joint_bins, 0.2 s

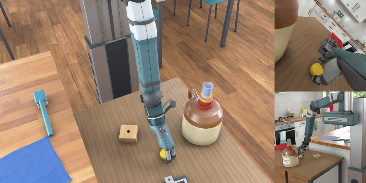R joints 6 96 69 -22 0, 633 -49 805, 0 0 -100, 99 -11 0, 39, tips 15 20 124, 25 74 126, 6 74 125. Torso joints 936. Camera 1121 -338 1681, -67 26 -69, 41 91 -5

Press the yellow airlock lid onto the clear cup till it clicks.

127 106 154 124 128 64 128 128 128 128 128 128 128 128 128 128
